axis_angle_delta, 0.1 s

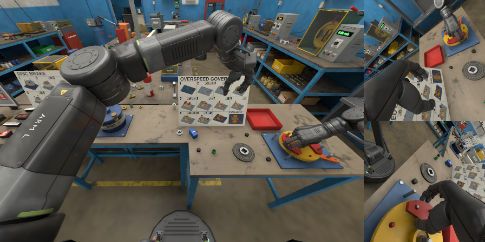R 399 -546 72, 14 3 -99, -3 100 2, 43, tips 16 18 124, 24 73 126, 7 78 126, -10 43 56, -22 41 51. L 483 -202 328, 14 3 -99, -33 94 -2, 51, tips 15 -14 125, 23 -80 126, 6 -80 126, -10 -40 66, -21 -39 60. Base. Head 0 45. Camera 74 -5 576, 70 0 -71, 0 -100 0

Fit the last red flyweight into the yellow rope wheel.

right position: 0.0 0.1 0.9; gripper: 5.4; thumb: 0.0 -0.7 0.0; index: 0.0 0.6 0.0; middle: 0.0 0.4 0.0; ring: 0.0 -0.1 0.2; little: 0.0 -0.1 0.1
left position: 0.0 0.0 0.0; gripper: 5.1; thumb: 0.0 0.0 0.0; middle: 0.0 0.0 0.0; ring: 0.0 0.0 -0.1; little: 0.0 0.0 0.0
base: 0.0 0.0 0.0
